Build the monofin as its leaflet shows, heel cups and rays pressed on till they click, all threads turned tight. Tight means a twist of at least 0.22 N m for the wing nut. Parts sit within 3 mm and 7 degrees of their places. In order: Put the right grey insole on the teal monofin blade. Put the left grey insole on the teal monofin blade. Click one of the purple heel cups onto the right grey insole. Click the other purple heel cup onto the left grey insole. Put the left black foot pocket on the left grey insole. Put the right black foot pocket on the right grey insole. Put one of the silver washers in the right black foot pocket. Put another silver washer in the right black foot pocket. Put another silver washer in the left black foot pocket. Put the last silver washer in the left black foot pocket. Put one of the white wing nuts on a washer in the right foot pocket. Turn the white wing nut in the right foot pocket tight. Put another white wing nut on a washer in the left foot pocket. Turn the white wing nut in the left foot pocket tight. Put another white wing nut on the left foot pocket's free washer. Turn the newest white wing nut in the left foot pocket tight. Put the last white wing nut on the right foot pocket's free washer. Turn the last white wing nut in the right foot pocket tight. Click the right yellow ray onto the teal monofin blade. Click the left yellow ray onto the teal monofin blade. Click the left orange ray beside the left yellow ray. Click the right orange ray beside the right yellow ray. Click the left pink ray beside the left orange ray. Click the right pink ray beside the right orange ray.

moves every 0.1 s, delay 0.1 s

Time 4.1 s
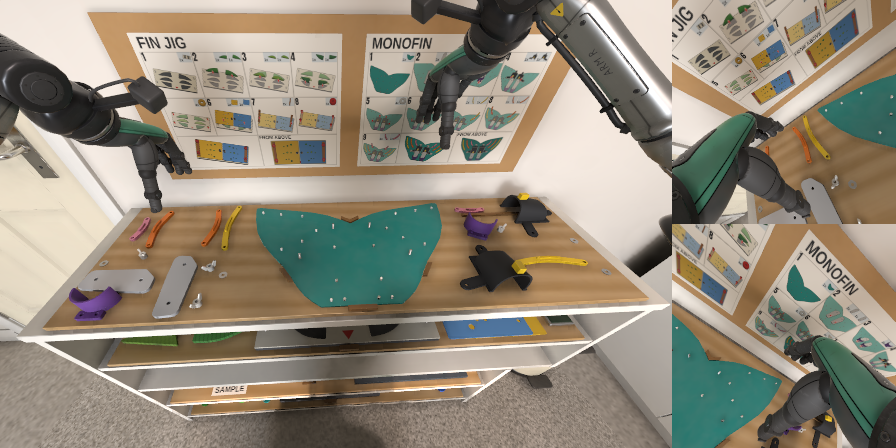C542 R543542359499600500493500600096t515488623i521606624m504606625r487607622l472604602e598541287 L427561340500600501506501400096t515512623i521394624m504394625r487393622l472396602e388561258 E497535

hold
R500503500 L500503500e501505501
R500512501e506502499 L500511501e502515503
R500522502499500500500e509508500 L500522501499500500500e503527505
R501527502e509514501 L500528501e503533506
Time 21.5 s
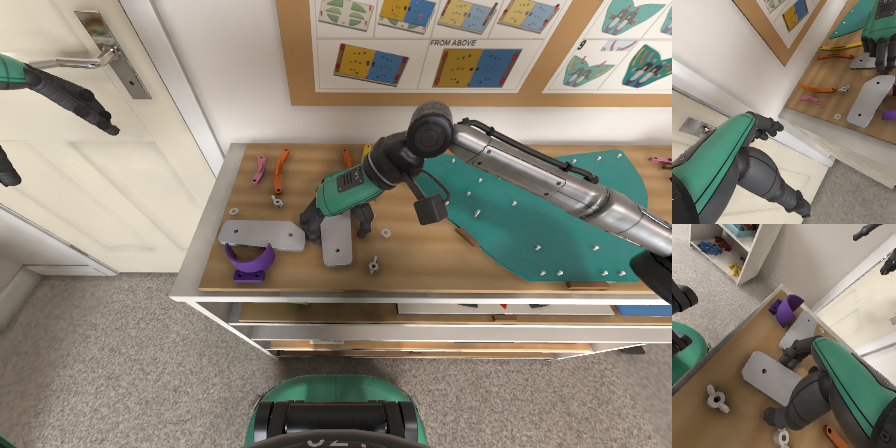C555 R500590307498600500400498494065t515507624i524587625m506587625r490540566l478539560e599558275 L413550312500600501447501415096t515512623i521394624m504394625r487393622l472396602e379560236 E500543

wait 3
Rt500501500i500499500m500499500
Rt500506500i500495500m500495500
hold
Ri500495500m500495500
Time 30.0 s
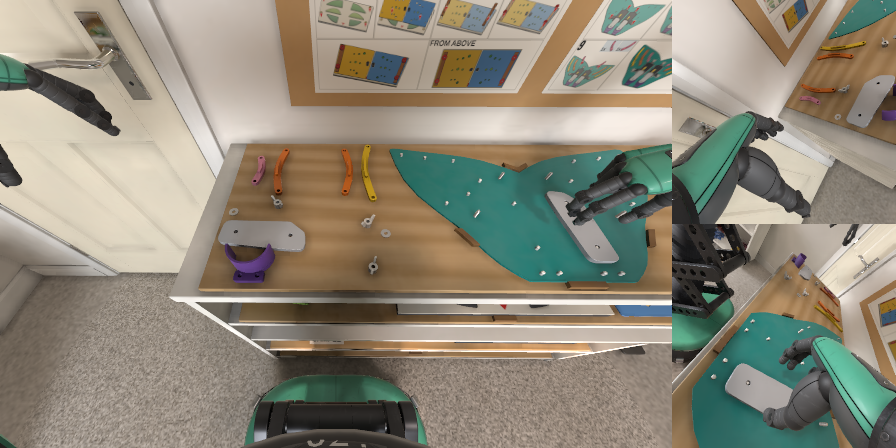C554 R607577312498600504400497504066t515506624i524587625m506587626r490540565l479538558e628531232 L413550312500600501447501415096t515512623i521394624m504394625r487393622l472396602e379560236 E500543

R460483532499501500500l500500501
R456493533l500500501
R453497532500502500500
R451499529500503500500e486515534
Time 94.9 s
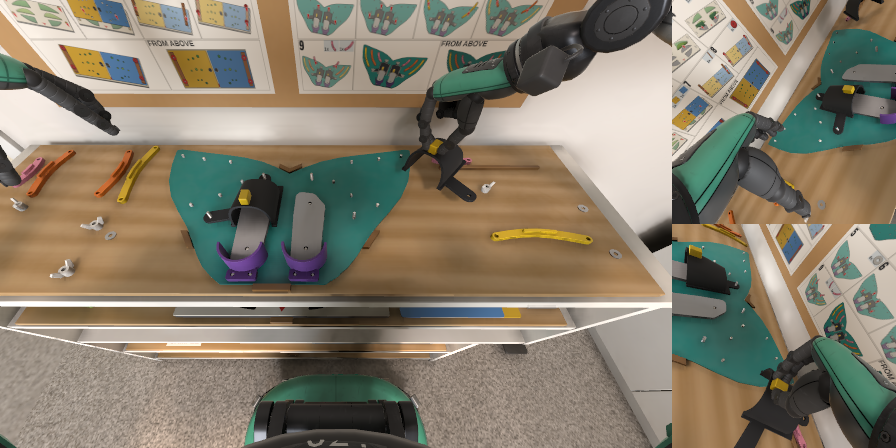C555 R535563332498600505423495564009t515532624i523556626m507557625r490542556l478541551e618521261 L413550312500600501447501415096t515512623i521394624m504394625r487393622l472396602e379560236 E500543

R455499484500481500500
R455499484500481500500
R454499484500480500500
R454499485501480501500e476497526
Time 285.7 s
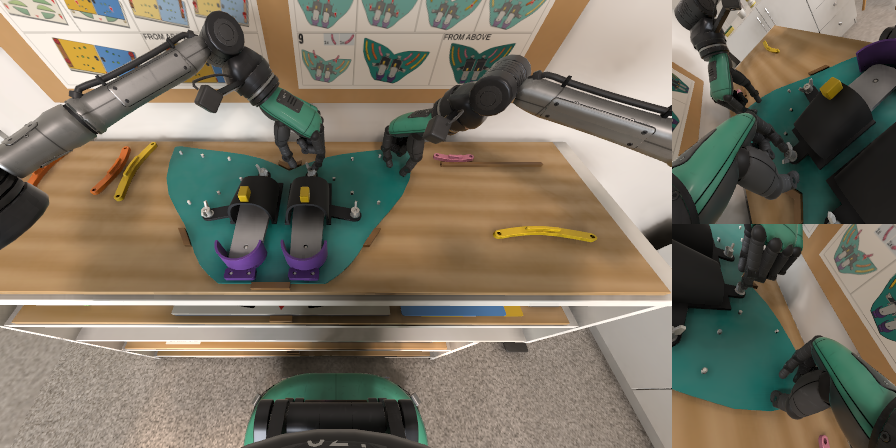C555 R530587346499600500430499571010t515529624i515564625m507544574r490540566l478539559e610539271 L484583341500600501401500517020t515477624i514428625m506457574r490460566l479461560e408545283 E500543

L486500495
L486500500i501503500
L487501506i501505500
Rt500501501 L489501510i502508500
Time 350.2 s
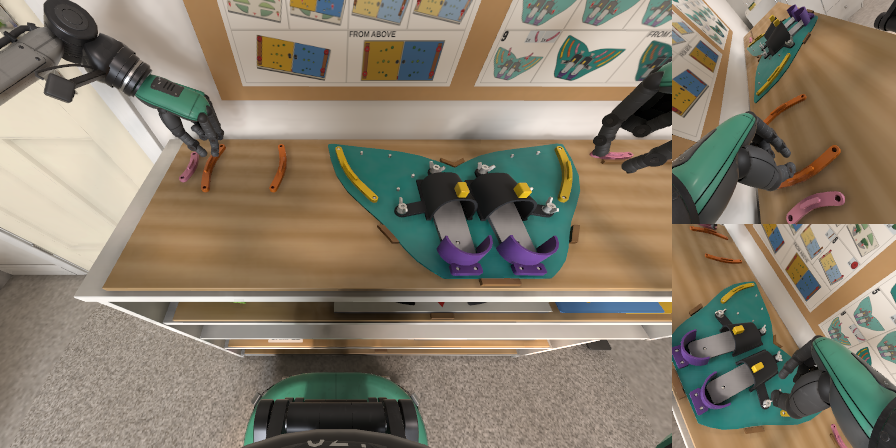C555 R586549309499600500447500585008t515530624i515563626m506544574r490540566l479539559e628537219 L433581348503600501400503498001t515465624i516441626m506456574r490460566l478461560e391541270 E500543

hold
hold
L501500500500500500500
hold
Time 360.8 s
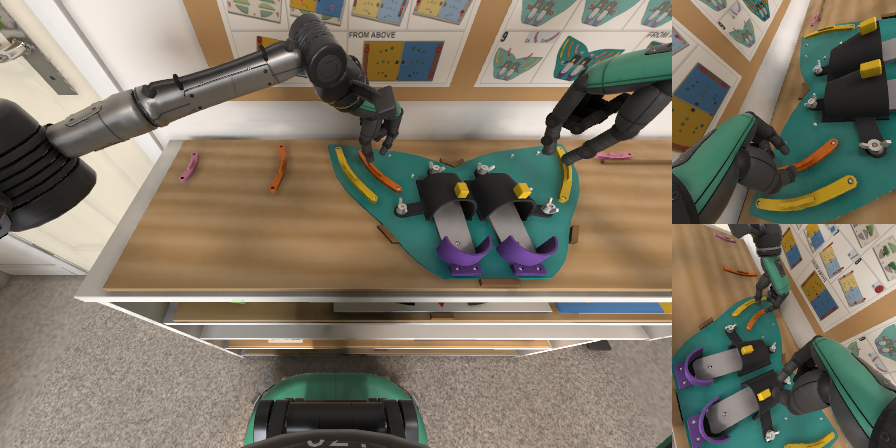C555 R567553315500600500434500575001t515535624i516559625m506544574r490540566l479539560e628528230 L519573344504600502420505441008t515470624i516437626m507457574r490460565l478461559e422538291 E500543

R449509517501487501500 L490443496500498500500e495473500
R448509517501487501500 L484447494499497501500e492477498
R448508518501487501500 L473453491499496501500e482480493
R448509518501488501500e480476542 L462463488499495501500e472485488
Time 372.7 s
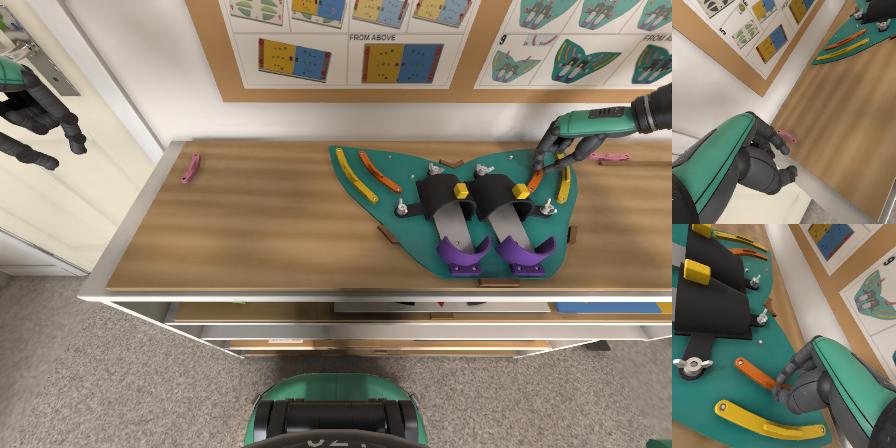C555 R605586346497600504420495559000t515537624i517553624m506545563r490543556l478542550e624530250 L414550310499600500448500415008t515470624i516437626m507456574r490460566l479461560e372526216 E500543

R501502500
hold
R501502500
R501503500
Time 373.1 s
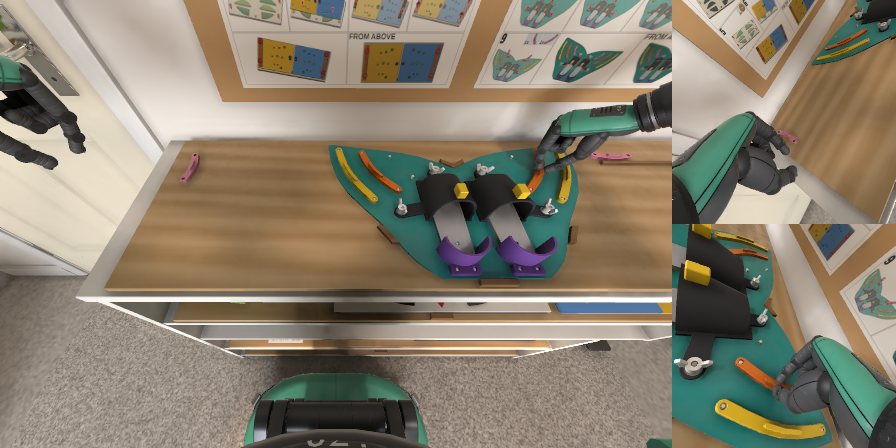C555 R605586346497600503420496559000t515538624i516554625m506545563r490543556l478542550e624530250 L414549310499600500448500415008t515470624i516437626m507456574r490460566l479461560e372526215 E500543

R501506500
R501510500
R501514500
R501517500
R502518500
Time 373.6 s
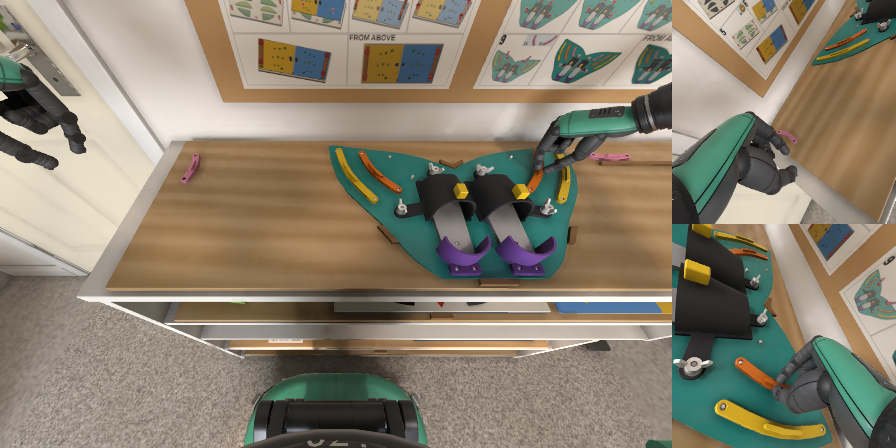C555 R605586347497600504420495559000t515537624i517553624m506545563r490543556l478542550e624531251 L414550310499600501448500415008t515470624i516437626m507456574r490460566l479461560e372526216 E500543

R502519499
hold
R502518499
R502511499
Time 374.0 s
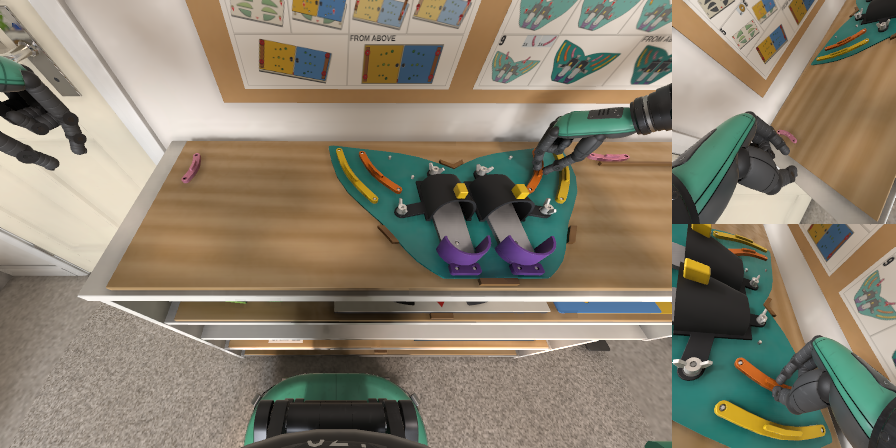C555 R605586347497600505420494559000t515536624i517552624m506545563r490543556l478542550e624531251 L414550310499600501448500415008t515470624i516437626m507456574r490460566l479461560e373526216 E500543

R502505499
R502504500
hold
hold
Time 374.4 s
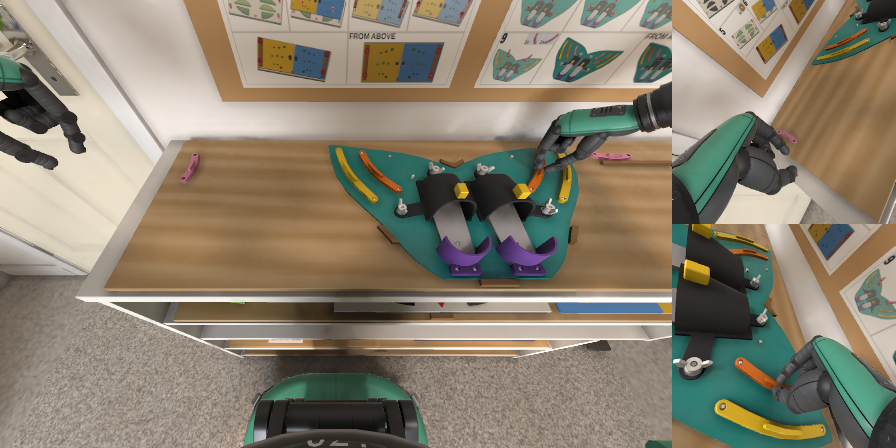C555 R605586346497600503420496559000t515537624i517553624m506545563r490543556l478542550e624530250 L414549310499600500448500415008t515470624i516437626m507456574r490460566l479461560e372526215 E500543

R501504500
hold
R501508500
R501512500
R501517499
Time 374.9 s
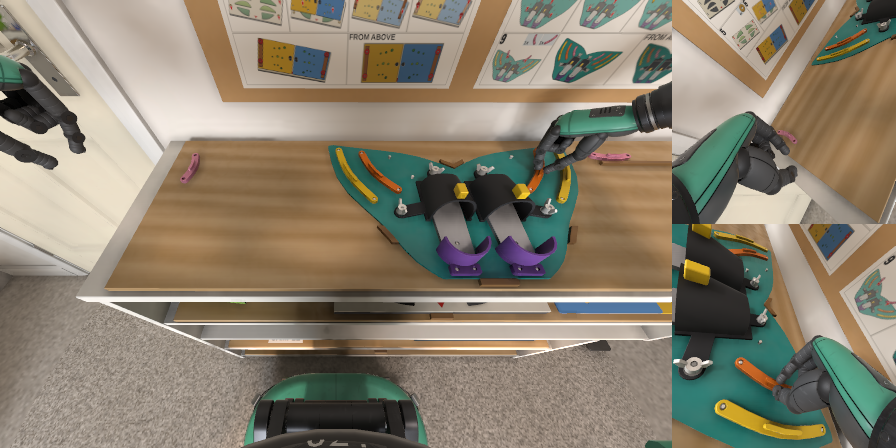C555 R605586346497600504420495559000t515537624i517553624m506545563r490543556l478542550e624531250 L414549310499600501448500415008t515470624i516437626m507456574r490460566l479461560e372526216 E500543

R502521499
R502523499
R502524499
hold
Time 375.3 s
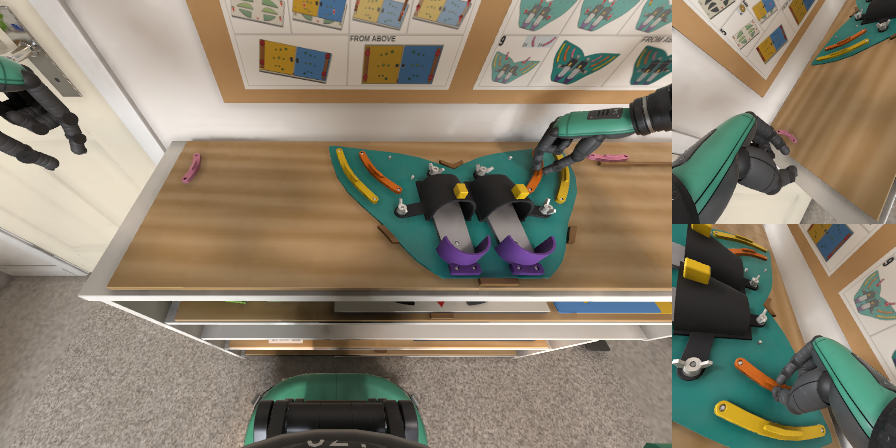C555 R605586347497600506420494560000t515535624i517552624m506545563r490543556l478542550e624531251 L414550310499600501448500415008t515470624i516437626m507456574r490460566l479461560e373526216 E500543

R502522499
R503514499
R503507499
R502505499
hold
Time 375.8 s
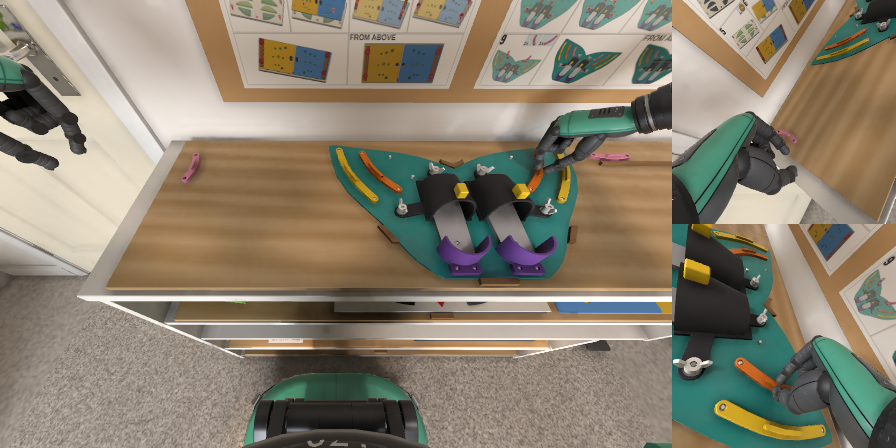C555 R605586346497600504420495559000t515536624i517553624m506545563r490543556l478542550e624531250 L414549310499600500448500415008t515470624i516437626m507456574r490460566l479461560e372526216 E500543

hold
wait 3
R501505500
R502505499499501500500
R502505499499502500500
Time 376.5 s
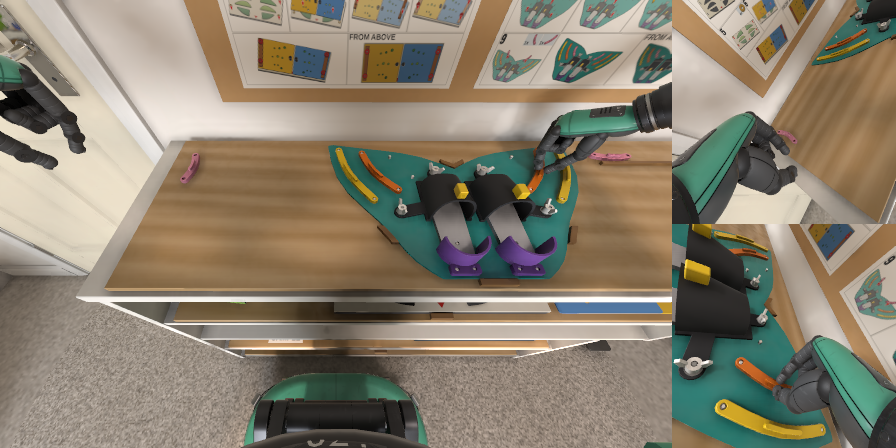C555 R605586346497600504420496559000t515537624i516553624m506545563r490543556l478542550e624531250 L414549310499600500448500415008t515470624i516437626m507456574r490460566l479461560e372526215 E500543

hold
R502506499
R502508499500501500500
R502511499
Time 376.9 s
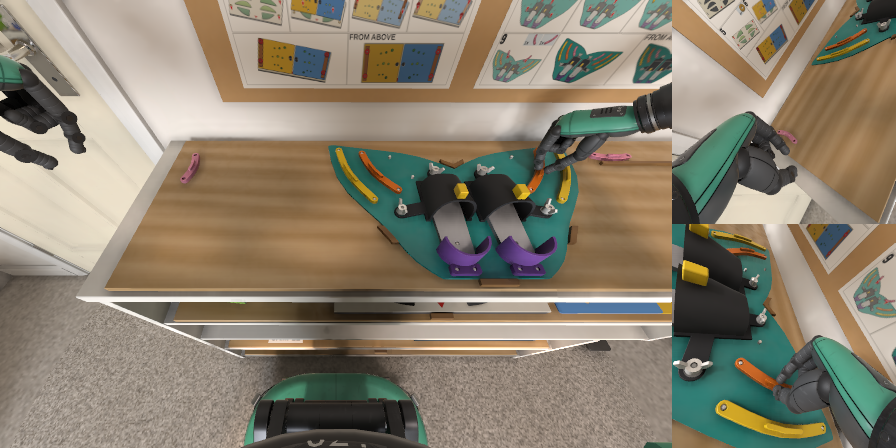C555 R605586346497600504421495561000t515537624i516554625m506545563r490543556l478542550e624531249 L414549310499600500448500415008t515470624i516437626m507456574r490460566l479461560e372526215 E500543

R502513499
R501501501500500500500
R502501500499500499500
hold
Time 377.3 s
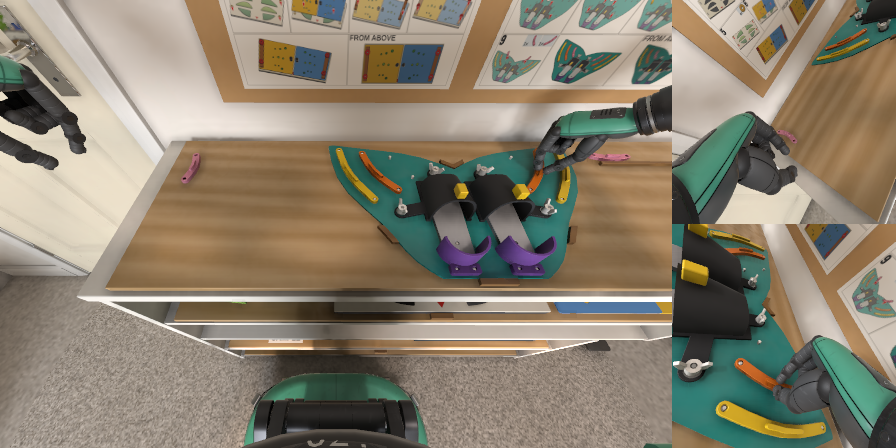C555 R606586346496600504421494561000t515538624i516554625m506545563r490543556l478542550e624531249 L414550310499600500448500415008t515470624i516437626m507456574r490460566l479461560e372526216 E500543

hold
hold
hold
R501502500499500500500
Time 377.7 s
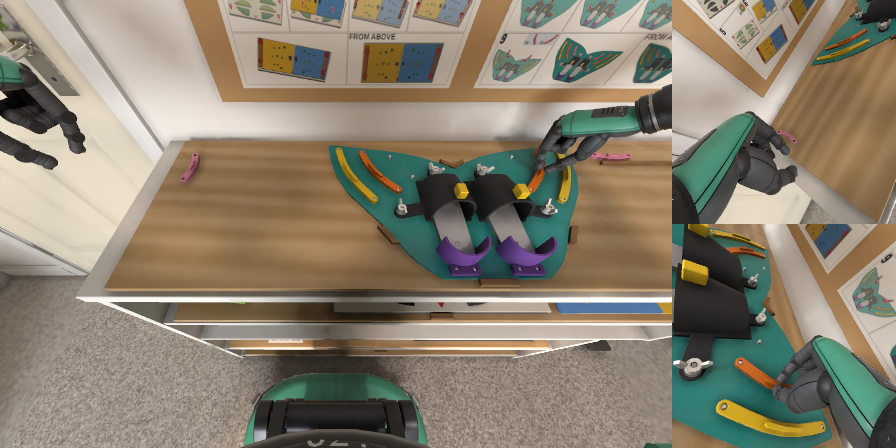C555 R606586346497600504421495561000t515538624i516554625m506545563r490543556l478542550e624531248 L414549310499600500448500415008t515470624i516437626m507456574r490460566l479461560e372526215 E500543

R501501500
hold
R501501499
R501501499500502500500
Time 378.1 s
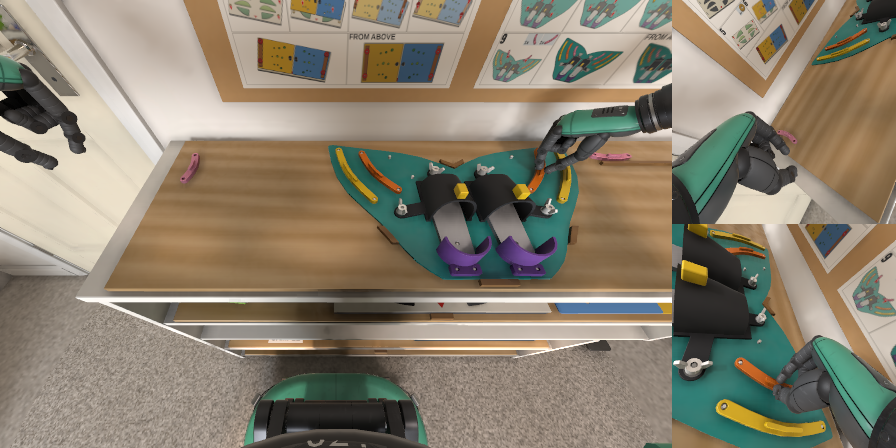C555 R606586345497600503421496561000t515538624i516554625m506545563r490543556l478542550e624531249 L414549310499600500448500415008t515470624i516437626m507456574r490460566l479461560e372526215 E500543

R501501499t501510497i502490496
hold
R501502500
R501505500
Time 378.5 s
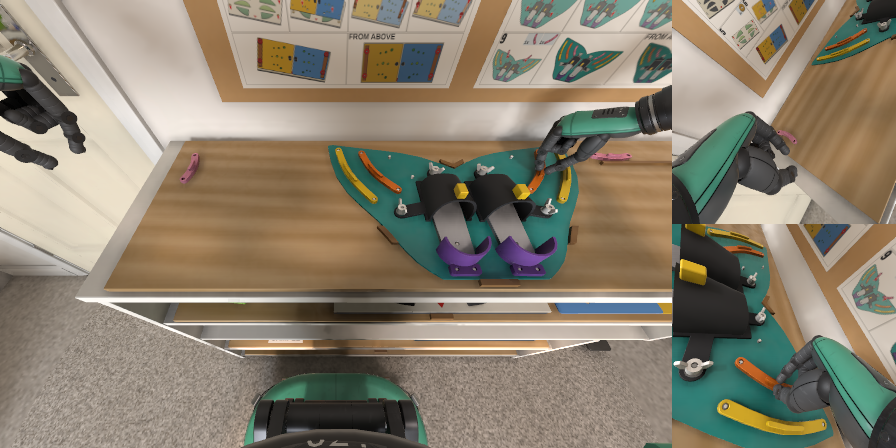C555 R606586345497600503422495563000t515538624i517554625m506545563r490543556l478542550e624531248 L414549310499600500448500415008t515470624i516437626m507456574r490460566l479461560e372526215 E500543

R501506499
R501508499
R501500500
hold
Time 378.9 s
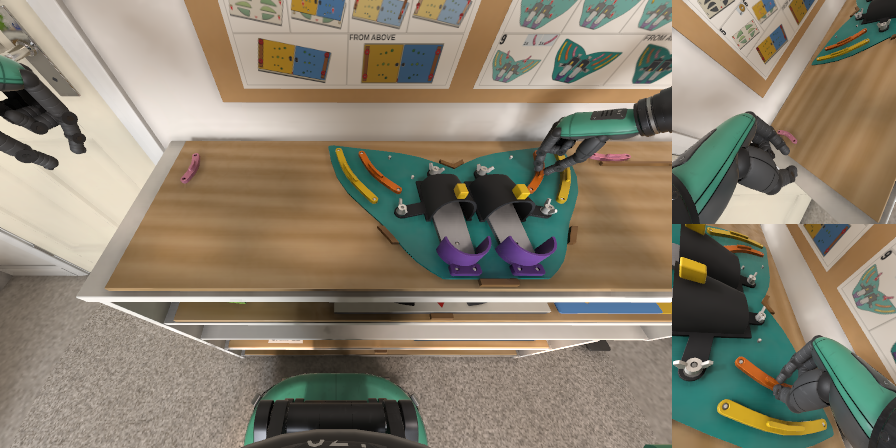C555 R606586346497600504422495563000t515538624i517555625m506545563r490543556l478542550e625531248 L414550310499600500448500415008t515470624i516437626m507456574r490460566l479461560e372526216 E500543

hold
hold
hold
hold
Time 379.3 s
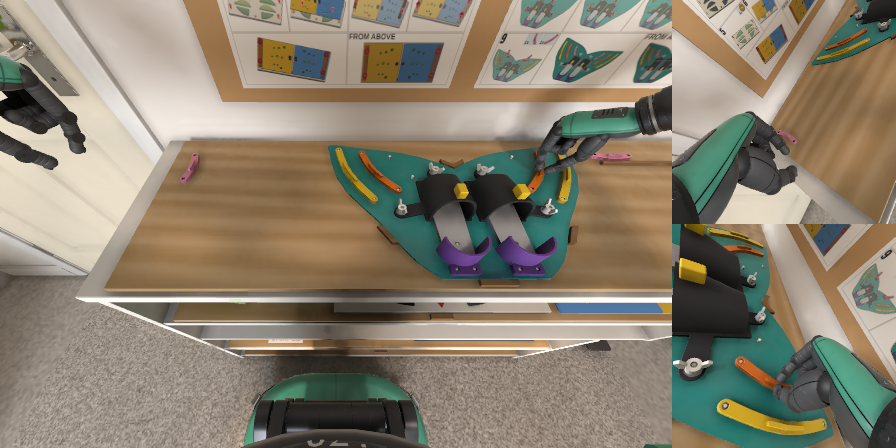C555 R606586345497600503422495563000t515539624i517555625m506545563r490543556l478542550e624531248 L414549310499600500448500415008t515470624i516437626m507456574r490460566l479461560e372526215 E500543

R500505499
R500508499
R500510499
R501513499
R501514499
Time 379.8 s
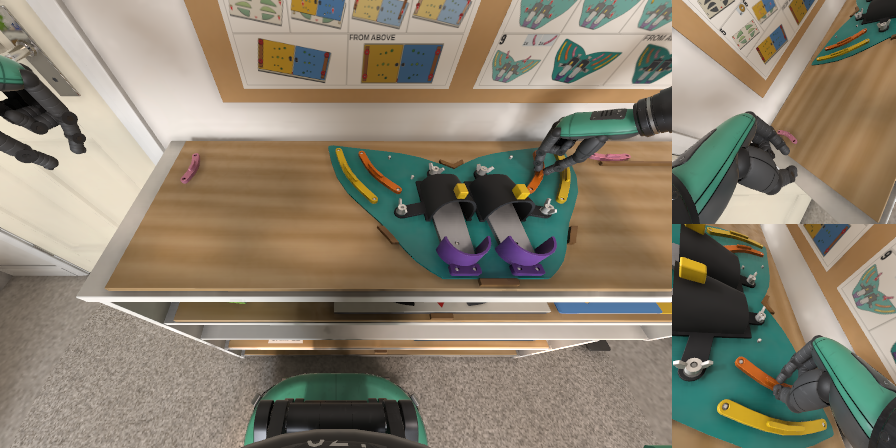C555 R606587346497600505422494563000t515538624i517554624m506545563r490543556l478542550e625531249 L414550310499600501448500415008t515470624i516437626m507456574r490460566l479461560e372526216 E500543

R501514499498500499500
hold
hold
R502507499
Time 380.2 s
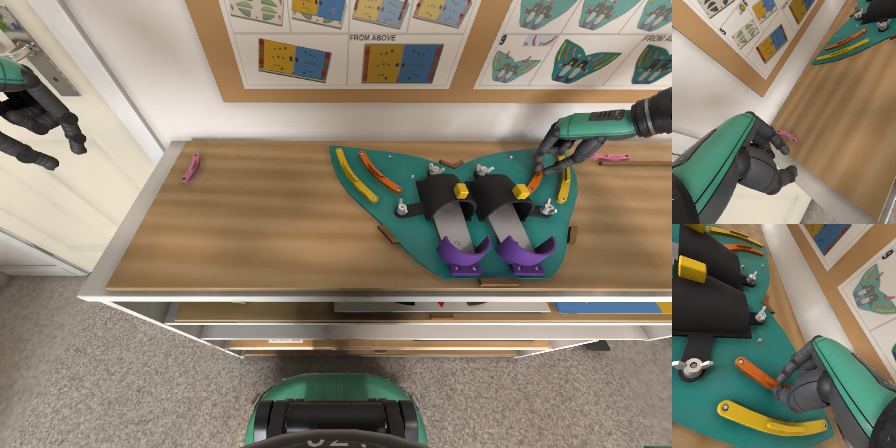C555 R606587346497600505423495563000t515538624i517554624m506545563r490543556l478542550e625532249 L414550310499600501448500415008t515470624i516437626m507456574r490460566l479461560e372526216 E500543

R502502499
R501501499
R501501499
hold
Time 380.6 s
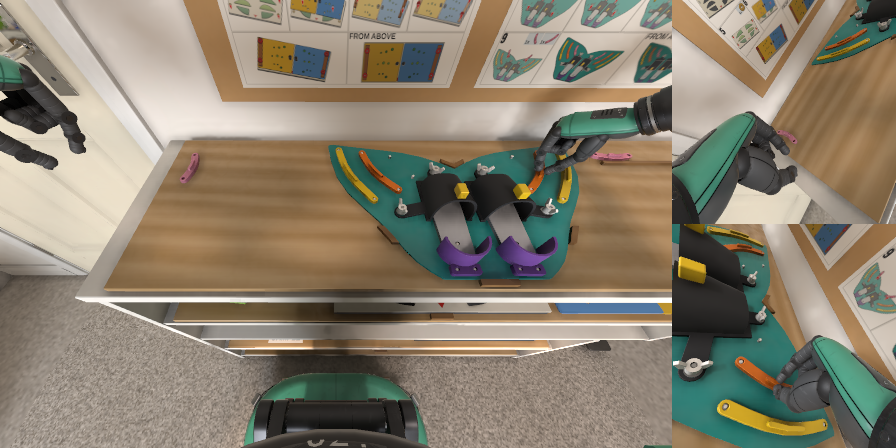C555 R606586345497600503422496563000t515539624i517555625m506545563r490543556l478542550e624531248 L414549310499600500448500415008t515470624i516437626m507456574r490460566l479461560e372526215 E500543

hold
Rt501507498i501492498
Rt500502499i500497499
Rt500499500i500501500
Rt500498500i500501500
Rt500498500i500502500
Rt500497500i500502500
Rt500494500i499506500m500500502r500499501l500499501
Ri499507500m500501504r500499502l501497503
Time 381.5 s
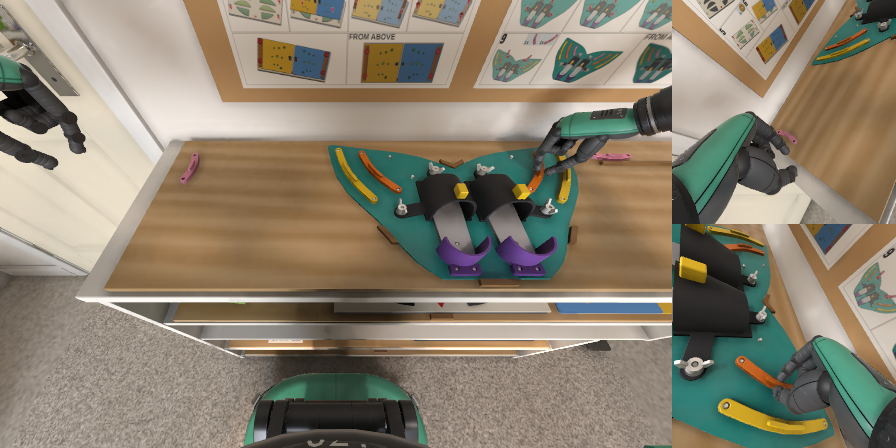C555 R606587345498600503422496563001t514536624i517557625m506545563r490543556l478542550e624531248 L414549310499600500448500415008t515470624i516437626m507456574r490460566l479461560e372526215 E500543

Ri498508500m500500505r500498506l500499504
Rm500498508r500499504l501498504
R500499500i499501500m500498506r500498507l501499505
R500494500i500498500m500500503r500499505l501499504
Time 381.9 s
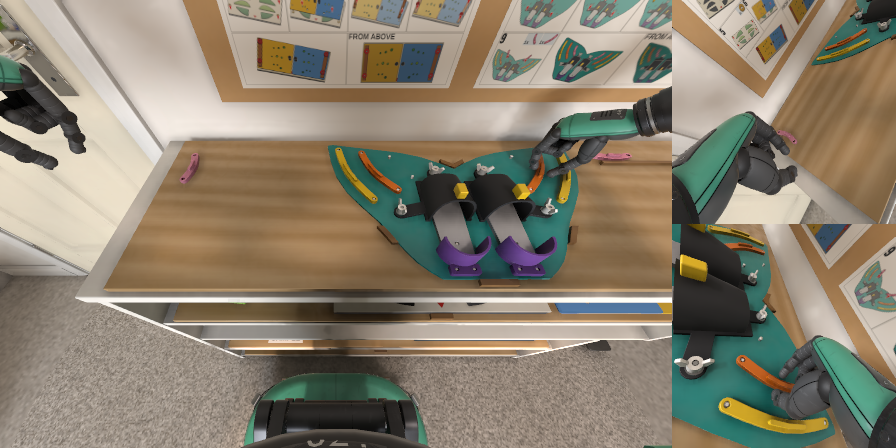C555 R606587345497600503422496563008t514531624i515565625m507544570r490541561l478539555e624531248 L414549310499600500448500415008t515470624i516437626m507456574r490460566l479461560e372526215 E500543

R501488501t500499500m500500502l500500503
R508484503500504500500m500500502r500500502
R517484505500508500500t500501500l500500502
R525488506500513500500t500503500i500497500
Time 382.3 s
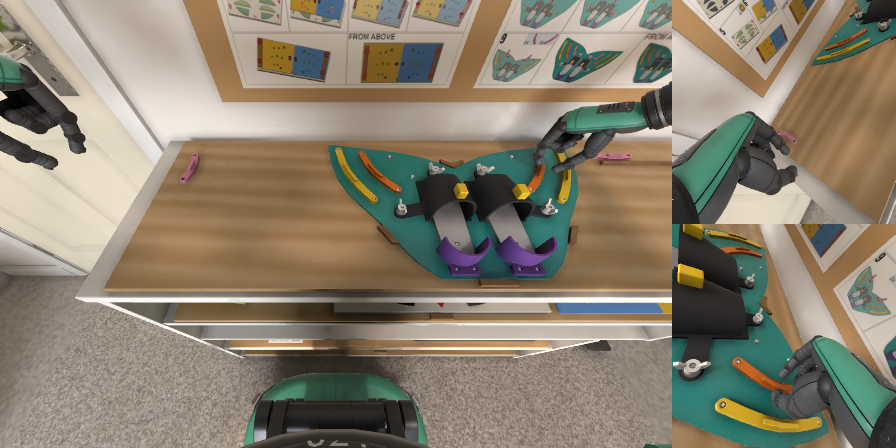C555 R608582346498600503425496566008t515531624i515563625m507543573r490540565l478539559e624530248 L414549310499600500448500415008t515470624i516437626m507456574r490460566l479461560e372526215 E500543

R530493508500517500500
R533496509500520500500t500503500i500497500
R534498509500521500500t500501500i500499500
R533500509500520500500t501505499i501495499m500500499r500500499l500501498
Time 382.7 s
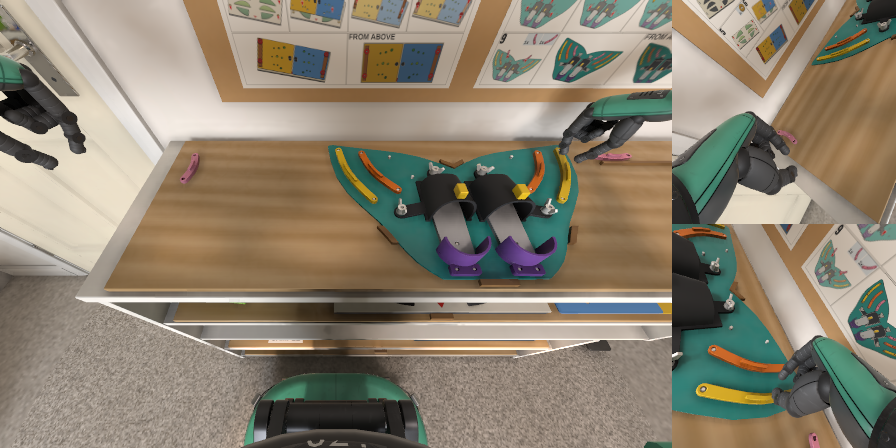C555 R620579349498600503443496582003t515534624i516560625m507544574r490540566l479539560e625530247 L414549310499600500448500415008t515470624i516437626m507456574r490460566l479461560e372526215 E500543

R533500509500520500500t500499500i500501500m499500501r500500501l501500500
R533500509500520500500t501503499i501497499m499500500r500500499l500500499
R533500509500520499500t500499501i500501501m500500501r500500501l500500501e498496505
R532501509500520499500t500501500i500498500r500500499e498495509
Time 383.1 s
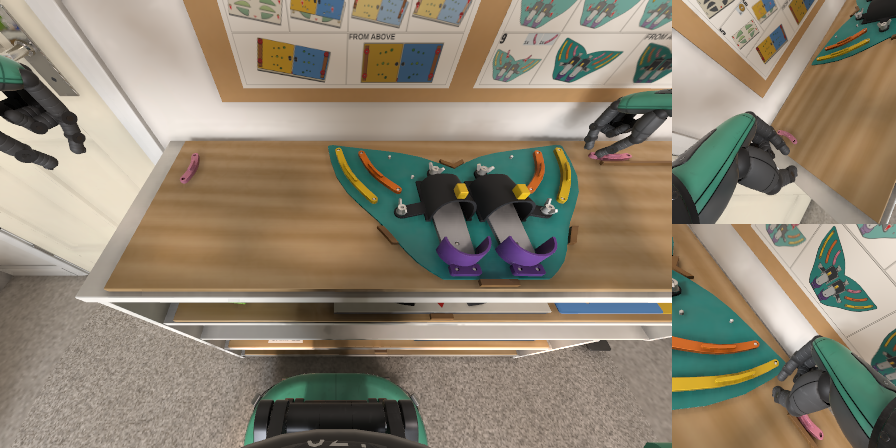C555 R634579353498600503468496595000t515536623i516558624m506544574r490540566l479539559e624530249 L414549310499600500448500415008t515470624i516437626m507456574r490460566l479461560e372526215 E500543

R532501509500520500500t500505499i500495499m500500498r500500498l500500498
R531503508500519500500t500499500i500501500m500500501r500500501l501500500
R528504508500517499500t500498501i500502501m500500501r500500501
R522508506500512499500m500500501
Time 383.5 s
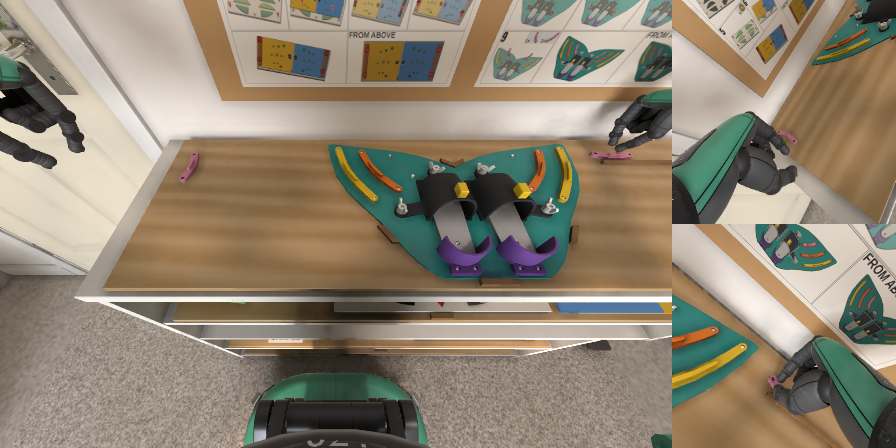C555 R647580357498600503495496600000t515537623i516557625m506543574r490540565l479539559e622529253 L414549310499600500448500415008t515470624i516437626m507456574r490460566l479461560e372526215 E500543

R516510505500507499500
R509508503500504500500
hold
hold
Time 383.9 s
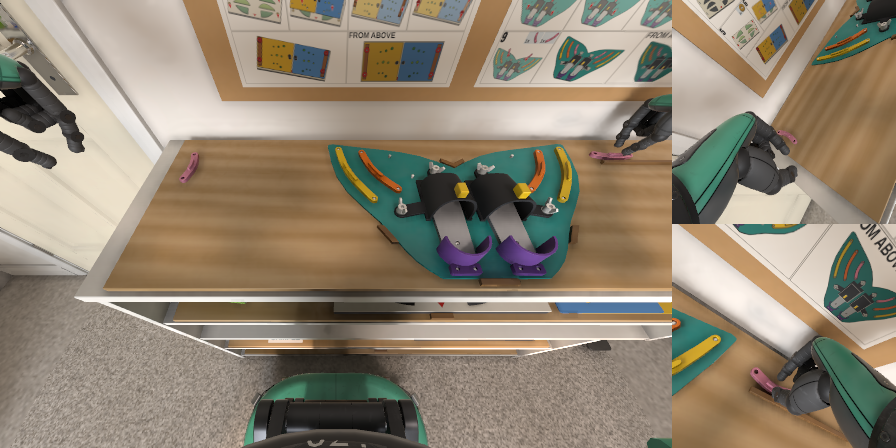C555 R653583359499600503505497600002t515535625i516559626m506544574r490540566l479539559e621530256 L414549310499600500448500415008t515470624i516437626m507456574r490460566l479461560e372526215 E500543

hold
R500500499500500499500
R500503500500499499500
R500505500500499499500
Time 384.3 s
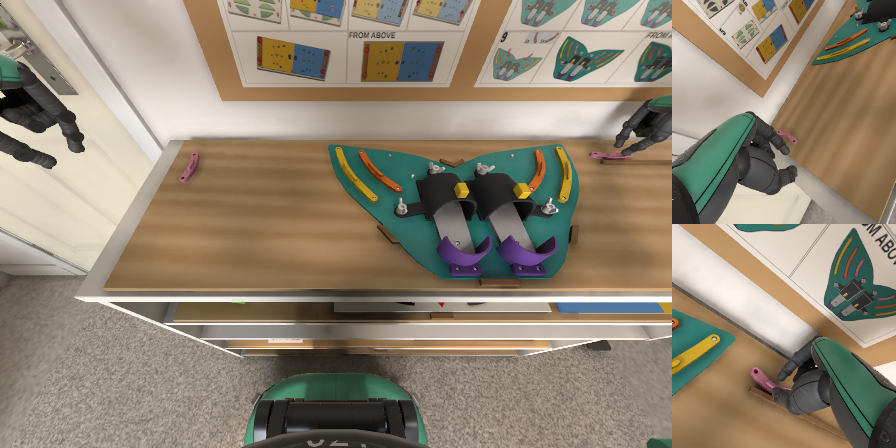C555 R653584359499600503505497600002t515535625i516559626m506544574r490540566l479539559e621530256 L414549310499600500448500415008t515470624i516437626m507456574r490460566l479461560e372526215 E500543

R500506500
R500506499
R500506500
R500506500
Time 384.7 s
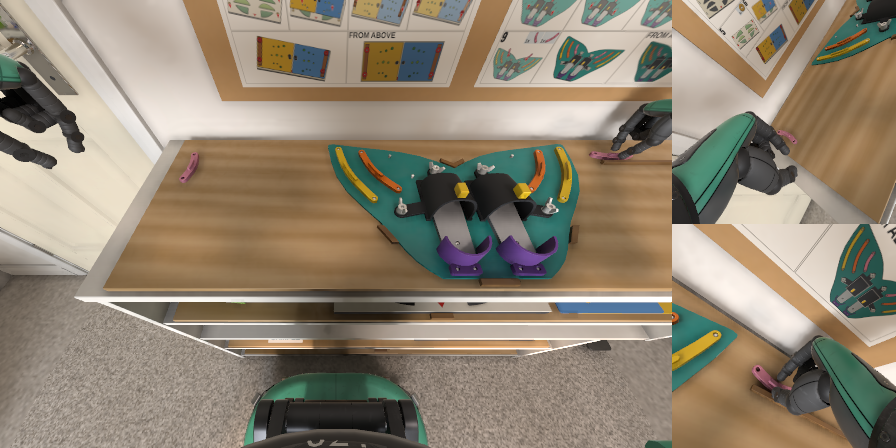C555 R653586359500600503504497600002t515535625i516559626m506544574r490540566l479539559e621531256 L414549310499600500448500415008t515470624i516437626m507456574r490460566l479461560e372526215 E500543

R500506500
R500500500
hold
hold
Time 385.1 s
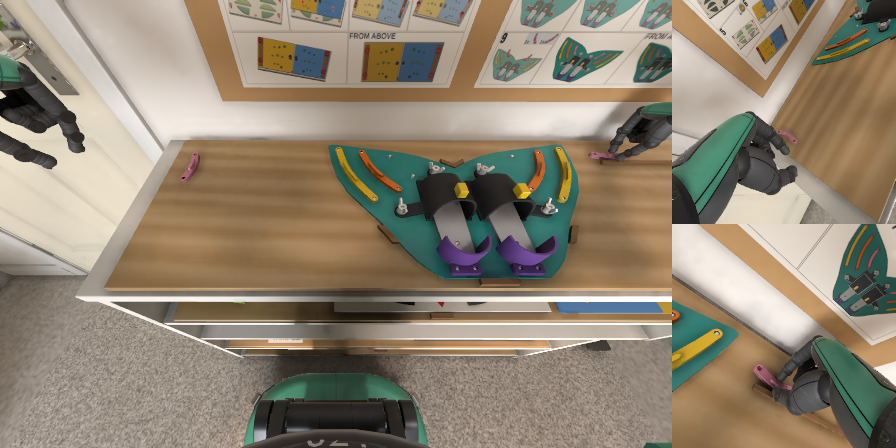C555 R653586359500600503504497600001t515535624i516559626m506544574r490540566l479539559e621531257 L414549310499600500448500415008t515470624i516437626m507456574r490460566l479461560e372526215 E500543

hold
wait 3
R500499500
R500499501
R500499503
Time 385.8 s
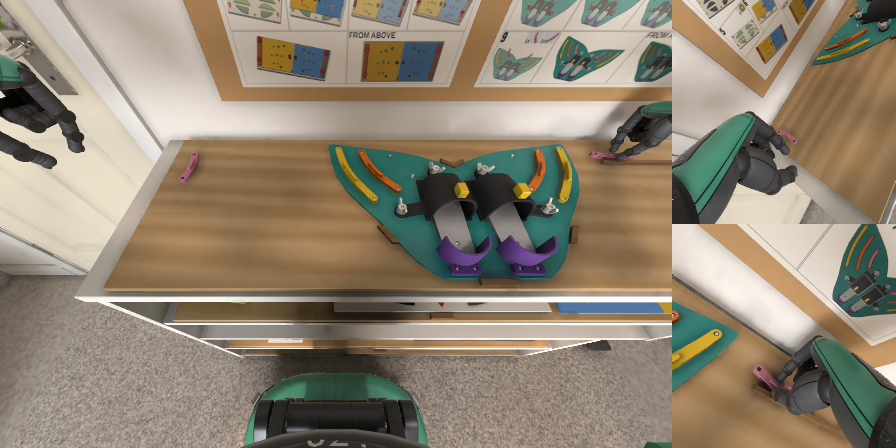C555 R653586359500600503504497600002t515535625i516559626m506544574r490540566l479539559e621531257 L414549310499600500448500415008t515470624i516437626m507456574r490460566l479461560e372526215 E500543

R500501504
R500503503
R500505501
R500506500
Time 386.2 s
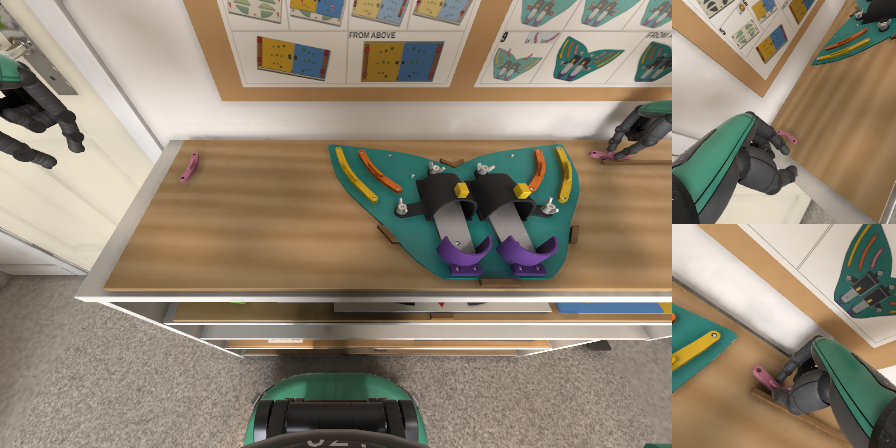C555 R653587360500600503504497600001t515535624i516559626m506544574r490540566l479539559e620531258 L414549310499600500448500415008t515470624i516437626m507456574r490460566l479461560e372526215 E500543

R500506499
R500499500
hold
hold
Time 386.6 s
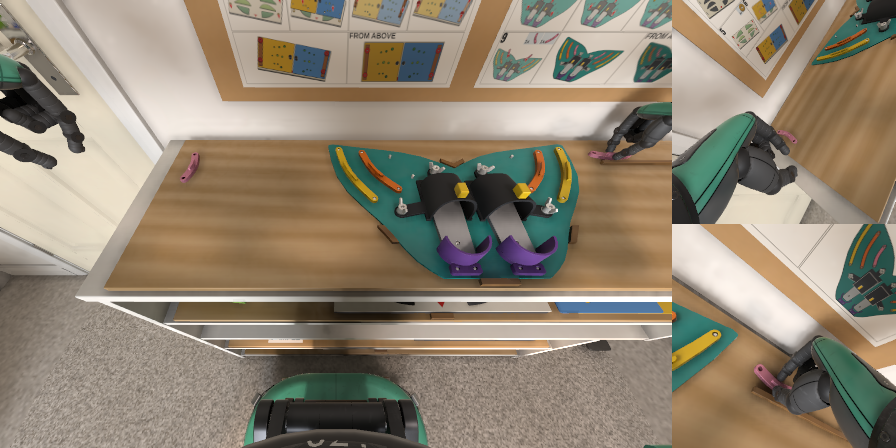C555 R653587360500600503504497600001t515535624i516559626m506544574r490540566l479539559e620532258 L414549310499600500448500415008t515470624i516437626m507456574r490460566l479461560e372526215 E500543

Rt500499500
hold
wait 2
Rt500502500i500496500
R500499499t500505500i500494500
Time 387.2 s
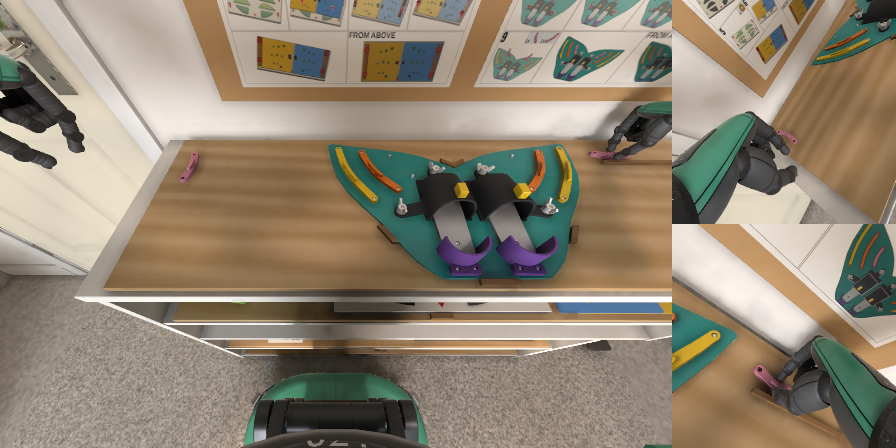C555 R653587360500600503504497600002t515535624i516559626m506544574r490540566l479539559e620532258 L414549310499600500448500415008t515470624i516437626m507456574r490460566l479461560e372526215 E500543

Ri500494500
Rt500505500i500498499
Rt500503499i501495498
Rt501508497i502491496m500500498r500500498l500500498
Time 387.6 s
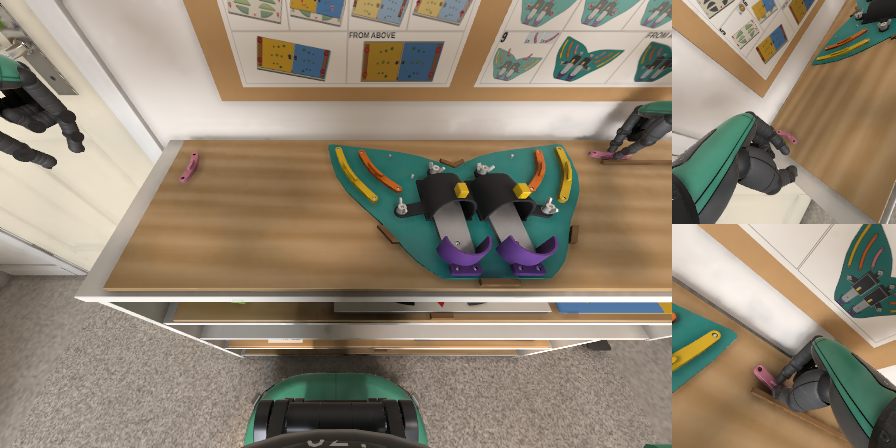C555 R653587360500600503504497600000t515537625i516556626m506544574r490540566l479539559e620531258 L414549310499600500448500415008t515470624i516437626m507456574r490460566l479461560e372526215 E500543

Rt501511495i502486495m500500497r500500497
Ri502487496m500500497l500500497
Rt501511496i502488496m500500497r500500497
Ri502489496m500500497r500500497l501501498
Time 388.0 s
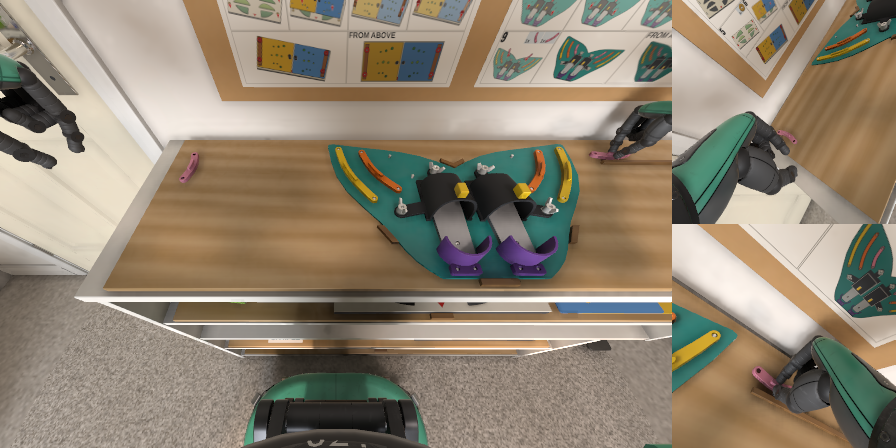C555 R653587360500600503504497600000t515538624i516554626m506544571r490540563l479539557e620531258 L414549310499600500448500415008t515470624i516437626m507456574r490460566l479461560e372526215 E500543

Rm500500497r500500497l501501498
hold
Rm500500497r500500497l500500498
R500499500
